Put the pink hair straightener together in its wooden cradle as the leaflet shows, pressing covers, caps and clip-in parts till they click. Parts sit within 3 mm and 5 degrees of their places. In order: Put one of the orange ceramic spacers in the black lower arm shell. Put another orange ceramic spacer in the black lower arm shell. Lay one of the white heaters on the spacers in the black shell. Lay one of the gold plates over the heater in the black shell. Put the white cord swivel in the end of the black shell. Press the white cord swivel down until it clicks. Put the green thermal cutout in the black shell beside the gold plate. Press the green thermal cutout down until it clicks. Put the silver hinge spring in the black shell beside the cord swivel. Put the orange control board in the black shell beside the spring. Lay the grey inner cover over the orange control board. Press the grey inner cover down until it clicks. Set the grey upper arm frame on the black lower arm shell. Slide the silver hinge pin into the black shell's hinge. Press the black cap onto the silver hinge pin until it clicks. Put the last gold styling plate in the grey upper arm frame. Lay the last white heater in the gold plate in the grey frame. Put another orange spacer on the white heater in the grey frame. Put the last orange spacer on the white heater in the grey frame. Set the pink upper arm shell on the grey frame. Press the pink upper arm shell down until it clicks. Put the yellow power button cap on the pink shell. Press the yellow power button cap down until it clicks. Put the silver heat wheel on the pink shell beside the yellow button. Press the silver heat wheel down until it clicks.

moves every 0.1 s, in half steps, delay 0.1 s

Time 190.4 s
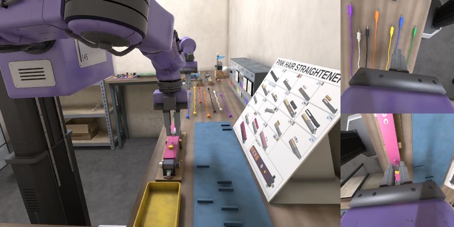C519 R498569402500600499599500490017e484489323 L519561518496594466401500511000e442491556

hold
hold
hold
hold
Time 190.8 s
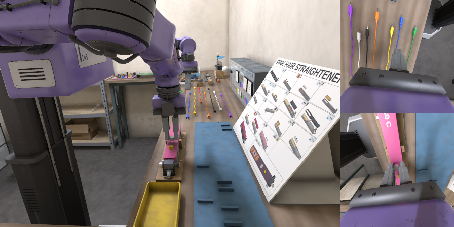C519 R497573403500600499599500490017e485492325 L519561517496594466401500511000e442491556

R500502500
R500506498502500500500
R500512498
R500518498
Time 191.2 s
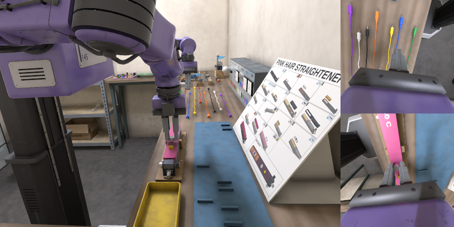C519 R497573403500600500599500490017e485492325 L519561517496594466401500511000e442491556

hold
hold
hold
R500502500500500500510
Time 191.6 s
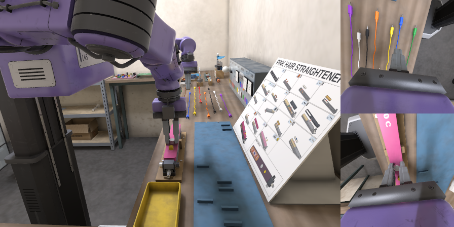C519 R497575403500600500599500490017e484493324 L519561517496594466401500511000e442491556

R500502500500500500505
hold
hold
R500498500
R500484500
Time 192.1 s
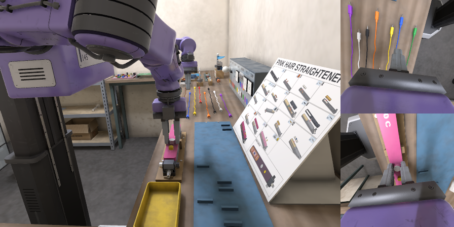C519 R497575403500600500599500490022e484493324 L519561517496594466401500511000e442491556

R500472500
R500474498
hold
hold
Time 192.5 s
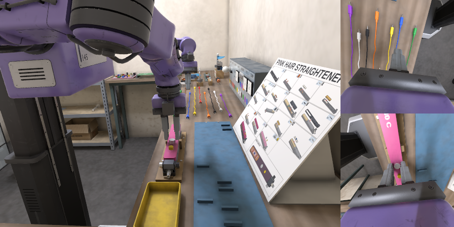C519 R497572403500600500599500490022e484492324 L519561517496594466401500511000e442491556

hold
R500500500498500500478
hold
hold
